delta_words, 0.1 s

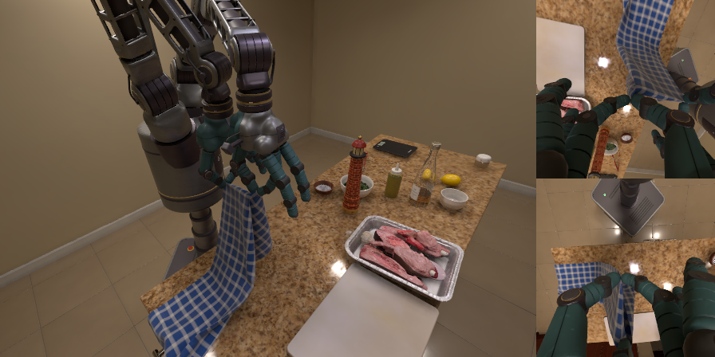R -165 456 736, -5 99 10, 75 -3 66, 0, tips 0 -27 231, 37 136 228, 0 2 233, -37 124 233. L -48 415 607, -2 100 1, -84 -2 55, 0, tips 0 26 230, 37 -124 232, 0 -2 232, -37 -124 232. Camera 1679, -3 53 84, 100 6 0

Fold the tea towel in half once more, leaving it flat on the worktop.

R right 24 down 43 away 31 tipright 1 close 1t500516494i500506496m500478488 L right 27 down 45 away 29 tipaway 0t500486495i500500500m500520489r500500500
